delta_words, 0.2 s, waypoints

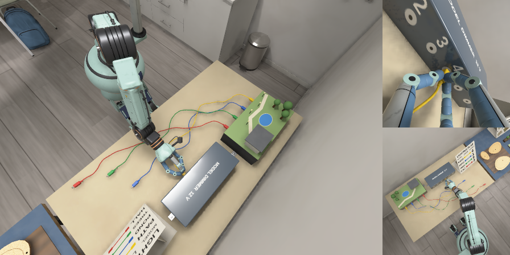R 3 824 197, 66 43 -62, -43 -45 -78, 3, tips 0 -13 145, 2 2 144, -11 7 145. Base. Camera 880, 5 89 45, 100 -6 0

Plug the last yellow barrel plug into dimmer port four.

R right 4 down 2 near 4 tipaway 0 open 17t500524485i476486478m529483477 B500500500
